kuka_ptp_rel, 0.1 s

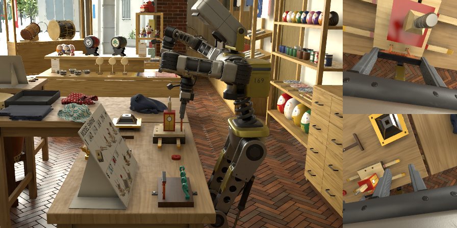R joints 119 69 -92 123 -81 99 -116, 380 -280 329, 26 -5 -97, -17 -98 0, 36. L joints 98 -3 -105 114 -96 76 -65, 275 -70 136, 14 0 -99, -4 -100 0, 85. Torso joints 435. Base. Camera 401 1934 640, -4 -97 -24, -100 3 2

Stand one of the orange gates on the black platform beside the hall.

L: PTP_REL {A1 -0.12, A2 -0.05, A3 -0.18, A4 -0.03, A5 -0.18, A6 -0.11, A7 0.07}
L: GRIP(74.9)
